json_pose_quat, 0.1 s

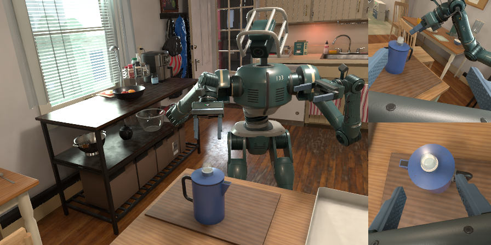R 583 -288 288, 60 -5 -80, -9 -100 -1, 70. L 412 94 379, 31 -95 -7, -94 -32 11, 110. Base. Camera 1487 -274 673, -93 -10 -34, -8 99 -7
{"right": {"position": [0.583, -0.288, 0.288], "rotation": [0.010, 0.947, -0.043, 0.318], "gripper": 0.070}, "left": {"position": [0.412, 0.094, 0.379], "rotation": [0.430, 0.614, -0.397, 0.530], "gripper": 0.110}, "base": [0.000, 0.000, 0.000]}

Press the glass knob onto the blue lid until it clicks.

{"right": {"position": [0.555, -0.287, 0.302], "rotation": [0.009, 0.948, -0.043, 0.315]}, "left": {"position": [0.412, 0.093, 0.379]}}
